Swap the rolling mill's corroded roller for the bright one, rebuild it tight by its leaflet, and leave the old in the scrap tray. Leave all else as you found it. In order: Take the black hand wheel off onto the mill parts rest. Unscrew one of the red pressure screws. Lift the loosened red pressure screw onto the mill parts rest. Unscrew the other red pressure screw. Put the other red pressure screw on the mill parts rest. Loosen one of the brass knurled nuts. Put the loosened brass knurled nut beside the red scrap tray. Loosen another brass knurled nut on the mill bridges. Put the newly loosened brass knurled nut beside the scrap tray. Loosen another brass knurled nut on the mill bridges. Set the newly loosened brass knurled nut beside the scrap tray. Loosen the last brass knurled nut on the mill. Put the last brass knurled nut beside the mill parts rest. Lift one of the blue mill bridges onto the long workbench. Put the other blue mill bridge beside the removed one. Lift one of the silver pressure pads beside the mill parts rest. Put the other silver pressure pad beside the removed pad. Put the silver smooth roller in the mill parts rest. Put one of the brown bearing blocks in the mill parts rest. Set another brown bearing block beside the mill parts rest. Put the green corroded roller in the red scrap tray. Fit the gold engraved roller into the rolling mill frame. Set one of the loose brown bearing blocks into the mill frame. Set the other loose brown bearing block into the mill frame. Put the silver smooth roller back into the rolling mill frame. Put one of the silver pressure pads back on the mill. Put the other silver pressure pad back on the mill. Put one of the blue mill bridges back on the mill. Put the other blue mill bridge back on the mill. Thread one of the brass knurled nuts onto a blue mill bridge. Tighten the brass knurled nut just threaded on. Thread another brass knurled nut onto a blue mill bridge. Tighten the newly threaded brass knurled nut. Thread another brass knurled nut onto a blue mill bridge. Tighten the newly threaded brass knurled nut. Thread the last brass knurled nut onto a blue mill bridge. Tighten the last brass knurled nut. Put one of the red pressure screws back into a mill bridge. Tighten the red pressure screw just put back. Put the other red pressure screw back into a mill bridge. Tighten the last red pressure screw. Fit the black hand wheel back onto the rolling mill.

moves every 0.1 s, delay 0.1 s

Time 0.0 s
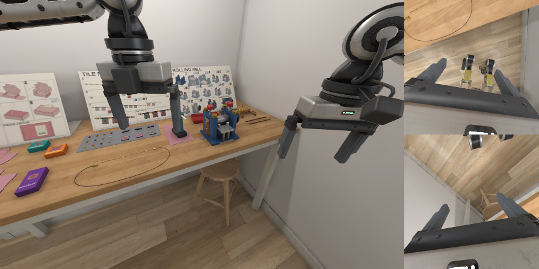C532 R560556306500600500401500512110e614513260 L471541314500600500599500488110e407500285 E507532

hold
R500498500 L500498500
R500493500e500493500 L500493500e500493500
R500486500e500485500 L500486500e500485500
R500480500e500480500 L500480500e500480500
R500475500e499478500 L500476500e501478500
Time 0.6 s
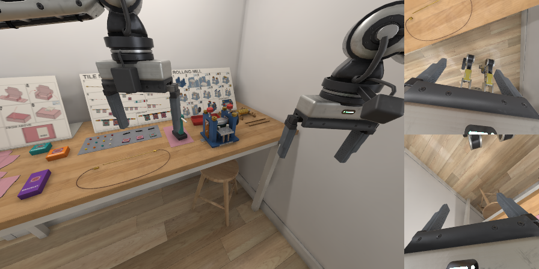C532 R560555306500600500401500512110e614514260 L471541314500600500599500488110e407501285 E507532

R500475500e499478500 L500475500e501478500
R500477500e500479500 L500477500e501479500
R500479500e500480500 L500479500e500480500
R500481500e500480500 L500481500e500480500
R500482500e500480500 L500481500e500480500
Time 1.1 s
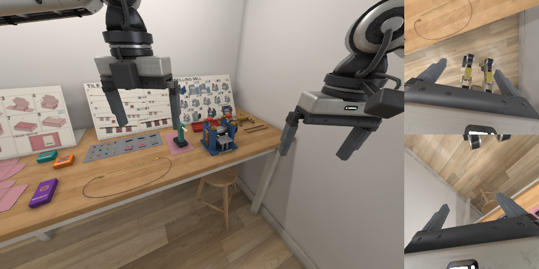C532 R560554306500600500401500512110e614514260 L471539314500600500599500488110e407500284 E507532

R500480500e500480500 L500480500e500480500
R500480500e500480500 L500480500e500480500
R500480500e500480500 L500480500e500480500
R500481500e500480500 L500480500e500480500
R500481500e500481500 L500481500e500480500
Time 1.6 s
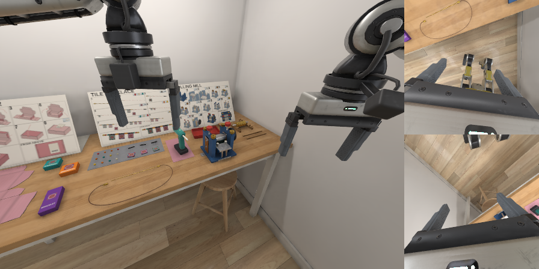C532 R560554306500600500401500512110e614514260 L471540314500600500599500488110e407500284 E507532

R500483500e501482500 L500484500e499481500
R500488500e501484500 L500489500e499484501
L500495500
hold
hold
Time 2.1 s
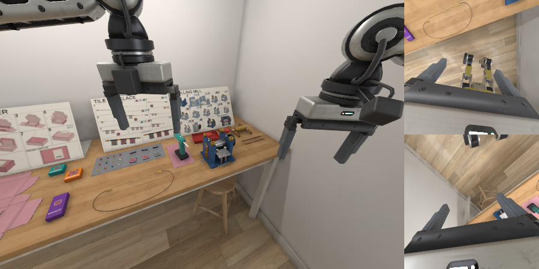C532 R560556306500600500401500512110e614513260 L472542314500600500599500488110e407499285 E507532

hold
hold
hold
B506500497
B517500491
B530500483
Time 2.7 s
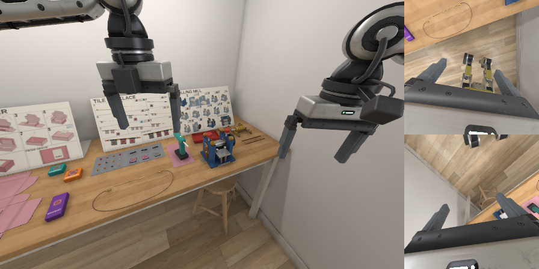C532 R560555306500600500401500512110e614513260 L472541314500600500599500488110e407500285 E507532

B541499477
R501501501 B550499473
B557498469
B562498466
B564498465
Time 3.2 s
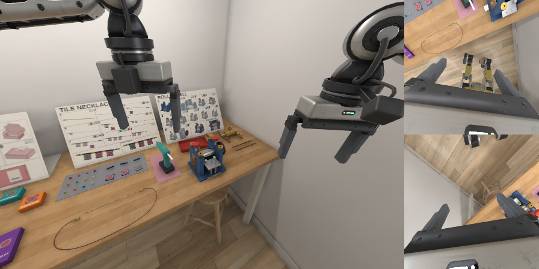C532 R560555306500600500401500512110e614513260 L472541314500600500599500488110e407500285 E507532

L501500500 B564498465
B562498466
B557498468
B549498472
B540499477
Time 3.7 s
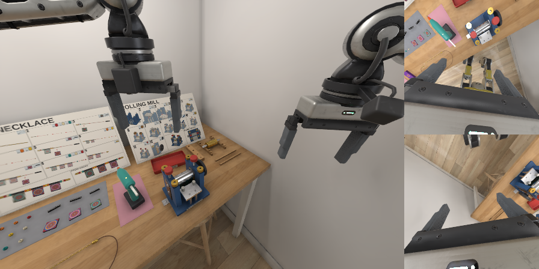C532 R560556305500600500401500512110e614513259 L472541314500600500599500488110e407499284 E507532

B530500483
R499499499 L499500499 B518500490
hold
B500500506
B500500517
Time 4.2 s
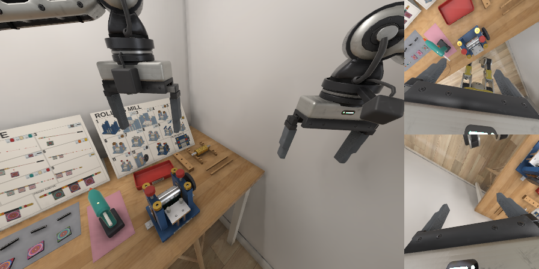C532 R560556306500600499401500512110e614513259 L472541314500600500599500488110e407499284 E507532

B501500529
L499500501 B501500539
R499500500 B500500548
B500500556
R499500501 L499500500 B500500564
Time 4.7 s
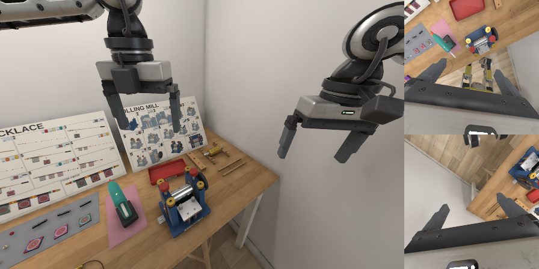C532 R560556306500600500401500512110e614513260 L471541314500600500599500488110e407500285 E507532

B500500570
B500500574
B500500577
B500500578
B500500578
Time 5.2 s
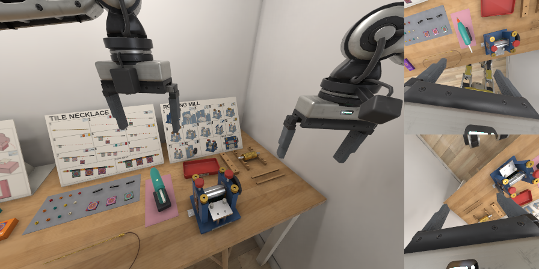C532 R559556306500600500401500512110e614513260 L471541314500600500599500488110e406500284 E507532

B500500576
B500500572
B500500567
B500500560
B500500552
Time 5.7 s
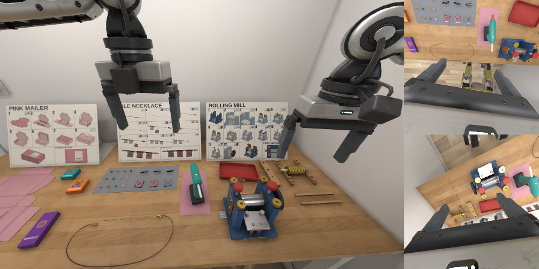C532 R559556306500600500401500512110e614513260 L471541314500600500599500488110e406500284 E507532

B500500543
B500500534
L501500500 B500500523
R501500499 B500500511
hold
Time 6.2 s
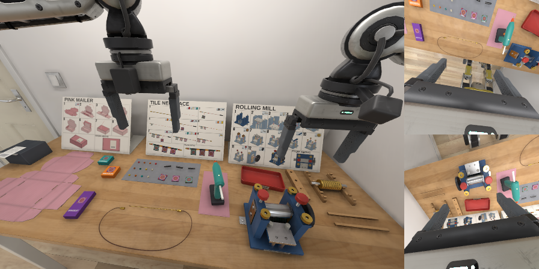C532 R559555306500600500401500512110e614513260 L471541314500600500599500488110e407500284 E507532

L501500500
hold
hold
hold
E490503
E466510
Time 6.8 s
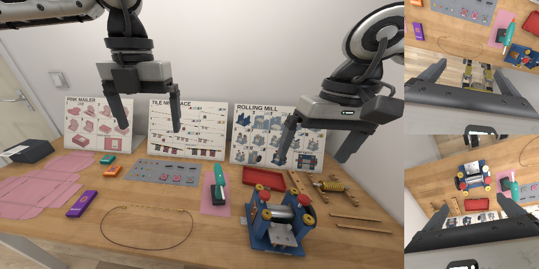C532 R560556306500600500401500512110e614513260 L471541314500600500599500488110e407500285 E507532

E433520
E402530
E381537
E375539
E385535
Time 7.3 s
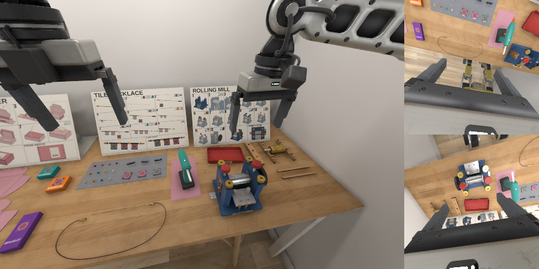C538 R527553322500600500403500476110e594510299 L442539298500600500597500524110e392497248 E486538

E412527
E447516
hold
hold
hold
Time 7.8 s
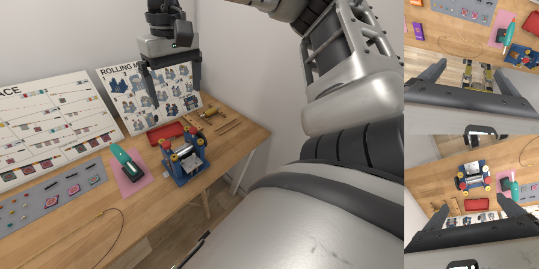C546 R483550325500600500423500436110e554507333 L417535267500600500577500564110e394494200 E460546

hold
hold
hold
R506510504500518500500 L495500486
R511521507500535500500 L490500473
R513529508500542500500 L488500467
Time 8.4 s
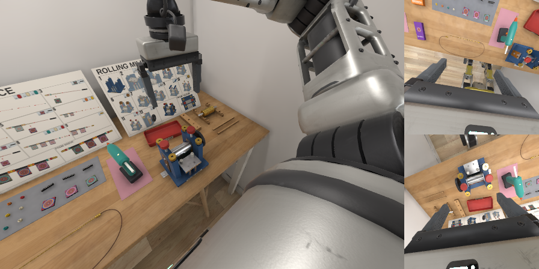C546 R484553326500600500413500450110e554508334 L415536262500600500576500565110e393494197 E460546

R513533508500543500500e516511500 L489500470
R513535508500544500500e515510499 L494500481
R512536508500543500500e514513500
R512537508500543500500e512513500
R511537508500543500500
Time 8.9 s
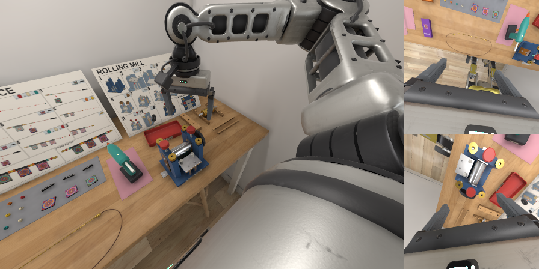C546 R492573331500600500407500537110e564516334 L412536252500600500576500565110e391499185 E460546

R509536506500540500500
R508532504500534500500
R505519502501520500500
R502506501
hold
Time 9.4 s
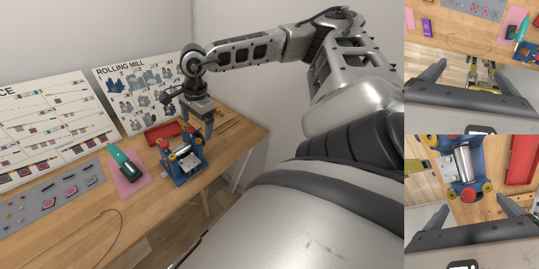C546 R495586333500600500435500576110e566521334 L412536252500600500576500565110e391499185 E460546

hold
R500507501500500500475
R501514501
R502518501
R503517501
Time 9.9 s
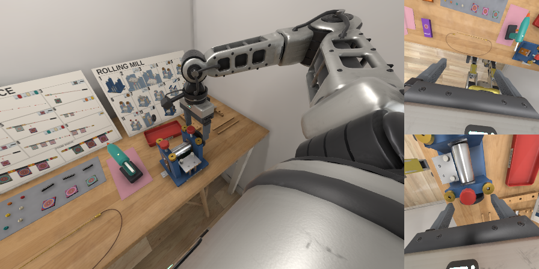C546 R495590333500600500435500576085e566522334 L412536252500600500576500565110e391499185 E460546

R503517502500501500500
R502517502e499504501
R502518502e499502501
R502516501
R501510500
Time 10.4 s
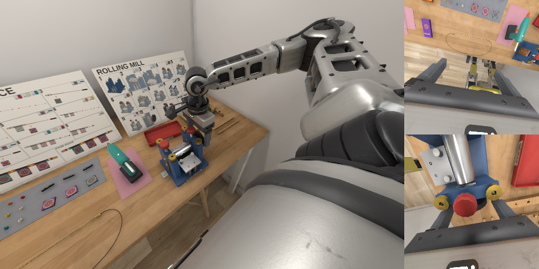C546 R497600334500600500436500577085e566525335 L412536252500600500576500565110e391499185 E460546

hold
hold
hold
R500500500500500501460
R500500500500500501460
R500500500500500500460
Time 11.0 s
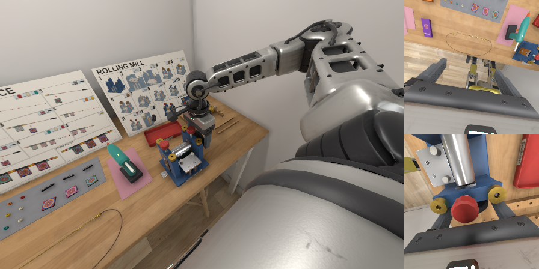C546 R497602334500600500436500577068e566526335 L412536252500600500576500565110e391499185 E460546

R500500500499500500490
R502500502499500500490
R506500505500500500490
R509500507
R510499508
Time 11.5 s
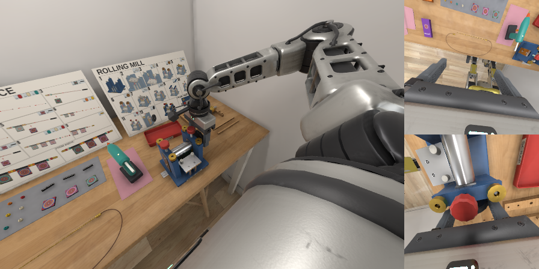C546 R498602335500600500436500577068e567526335 L412536252500600500576500565110e391499185 E460546

R509499508
R508500507 L499500500
R507500505
R504500503
hold
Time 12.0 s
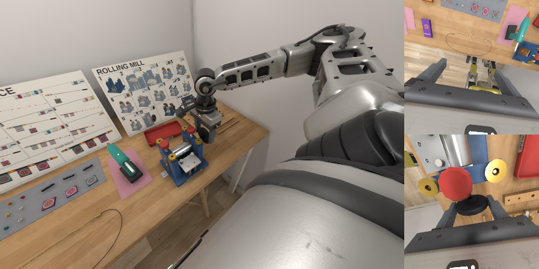C546 R502602339500600500436500577068e572527333 L412536252500600500576500565110e391499185 E460546

hold
hold
R506493510
R514487522
R520490531
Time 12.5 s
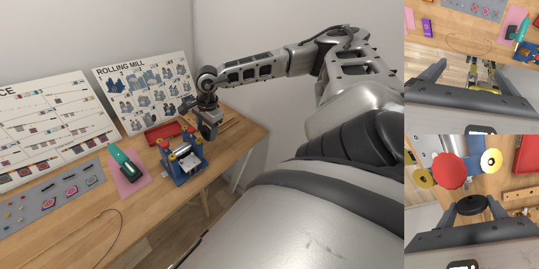C546 R505600342500600500436500577068e573527332 L412536252500600500576500565110e391499185 E460546

R522498537
R523506539 L500500500
R523511537
R520517530e500503500
R515519523e497502502
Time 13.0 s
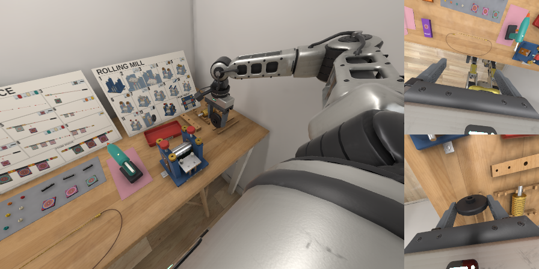C546 R517602362500600499436500577068e579530329 L412536252500600500576500565110e391499185 E460546

R507512513e497502502
R502504504e498500501
R500500500
hold
hold
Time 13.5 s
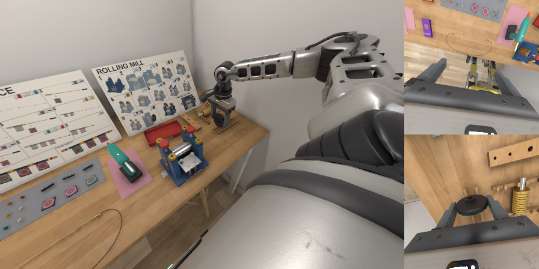C546 R519606366500600500436500577068e578530330 L412535252500600500576500565110e391499185 E460546

R499502499
R499504499
R499508499
R500510500
R500511500
R500511500
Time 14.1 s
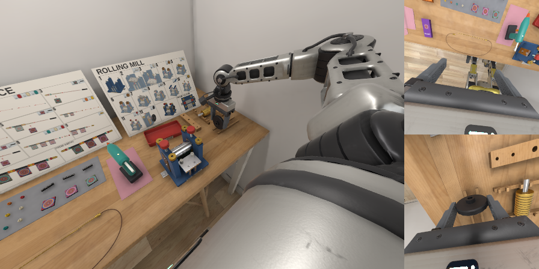C546 R519609366500600500436500577068e577530330 L412535252500600500576500565110e391499185 E460546

R500507500
R500502500
hold
hold
R500500500499500500517
hold
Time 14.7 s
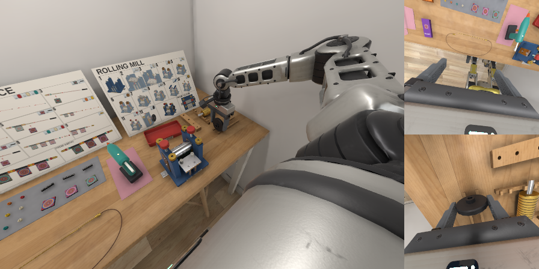C546 R519612366500600500436500577068e577531331 L412535252500600500576500565110e391499185 E460546

hold
hold
R499490499500509500500
R498472497500526500500
R495460494501540500500
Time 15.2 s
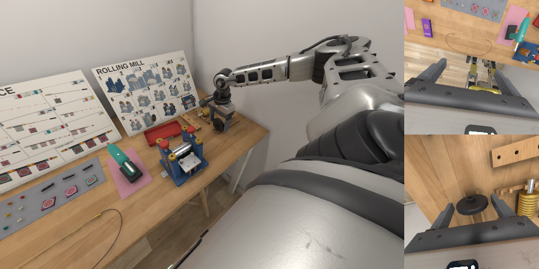C546 R519611366500600499440501580085e577531330 L412535252500600500576500565110e391499185 E460546

R492459490500547500500
R489463486500550500500e502491498
R487468484500550500500e500489499
R486472482500550500500e496490501
R485476480499550500500e494491502
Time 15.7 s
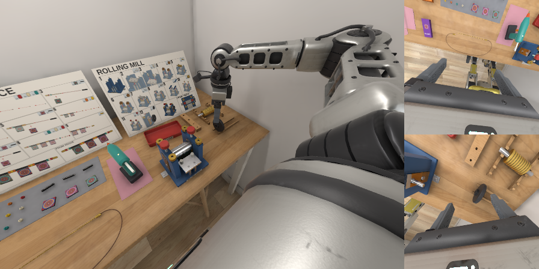C546 R514590360499600501521500598085e579527329 L412536252500600500576500565110e391499185 E460546

R484479479499550500500
R483481479499550500500
R482484478500550500500
R483486478500551500500e489487503
R483488477499551500500
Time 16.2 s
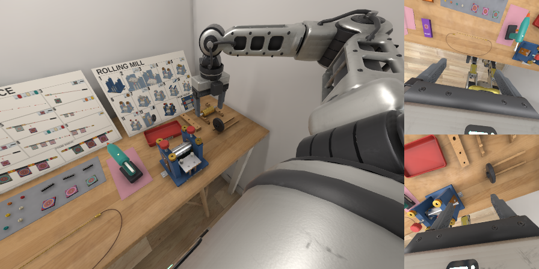C546 R505579348500600501591500541085e575522330 L412535252500600500576500565110e391499185 E460546

R482490477499550500500
R481493477500550500500
R481495477500550501500
R482500477500549501500e484488503
R484506478499549500500e483488503
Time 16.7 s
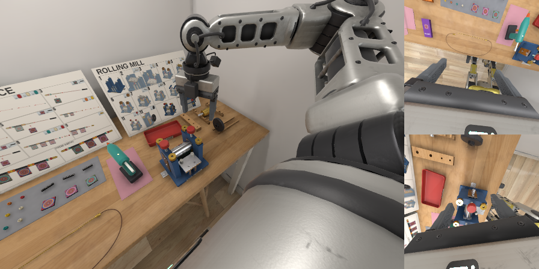C546 R496574336500600501587500450085e568515332 L412535252500600500576500565110e391499185 E460546

R488507484499538500500
R494504493500518500500
hold
hold
hold
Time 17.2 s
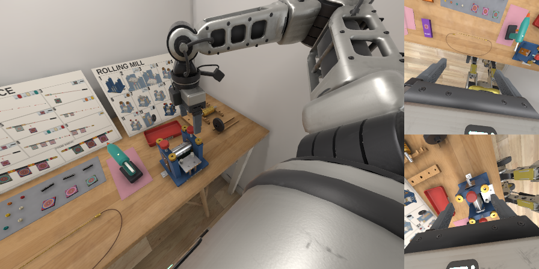C546 R490576329501600501550500413085e562512333 L412535252500600500576500565110e391499185 E460546

hold
R500509500499500501460
R500518500499500501460
R501521500500500500469
R500518500
R500511500
